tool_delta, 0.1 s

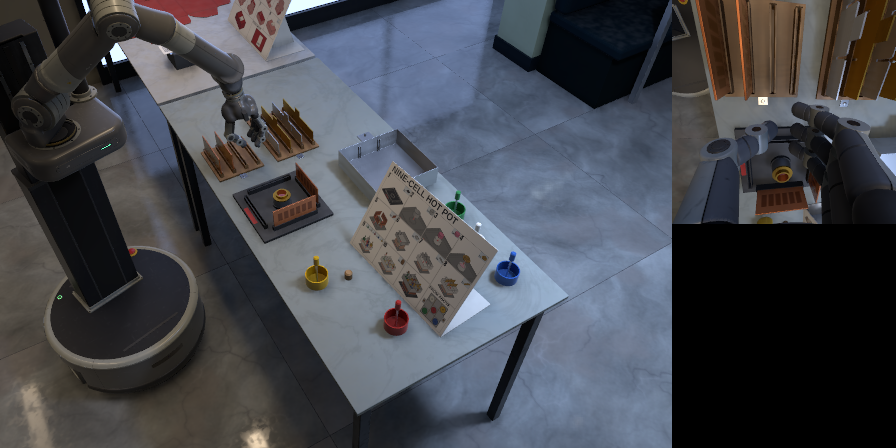R -296 1248 1574, 11 99 6, 86 -13 49, 16, tips 0 -21 176, 30 18 178, 0 19 178, -30 19 178. Base. Camera 2199, 0 73 69, 100 0 0

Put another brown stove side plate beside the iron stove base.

R554470498501501500501t500500500i500500500m500500500r500500500
